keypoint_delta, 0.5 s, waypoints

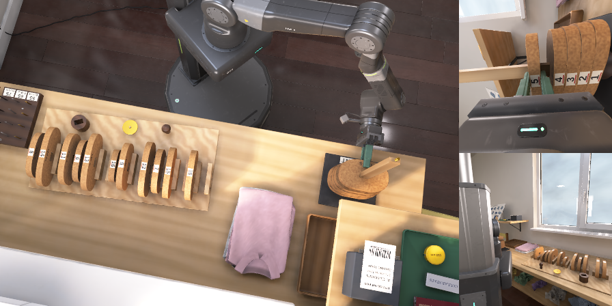R 448 1313 249, -20 0 -98, 0 100 0, 20. Base. Camera 1478, 1 98 21, 100 -1 0

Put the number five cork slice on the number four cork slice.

R501503501499484500499514500 B500500500
